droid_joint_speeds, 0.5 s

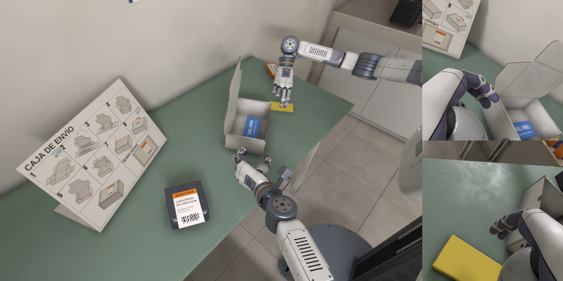R joints 56 39 -45 65 95 -101 -93, 564 -276 58, 0 1 -100, -38 92 1, 84, tips 15 -3 124, 23 96 126, 7 97 125, -10 40 66, -22 39 60. L joints 35 78 -60 124 157 6 -10, 497 179 170, 19 -93 -31, -98 -20 0, 50, tips 15 -14 124, 24 -79 125, 7 -79 126, -10 -40 66, -21 -39 60. Torso joints 720. Base. Camera 353 644 764, 36 -56 -75, -84 -54 0

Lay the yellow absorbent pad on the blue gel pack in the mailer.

[-0.08, -0.04, -0.02, -0.10, -0.06, 0.09, -0.12, 0.34, -0.002, 0.020, 0.000, 0.000, -0.014, 0.000, 0.000, -0.016, 0.000, 0.000, 0.000, 0.000, 0.000, 0.000, 0.000, 0.00, 0.00, 0.00, 0.00, 0.00, 0.00, 0.00, 0.48, 0.000, 0.000, 0.000, 0.000, 0.000, 0.000, 0.000, 0.000, 0.000, 0.000, 0.000, 0.000, 0.000, 0.000, 0.000, 0.000, 0.000, 0.000, 0.000]
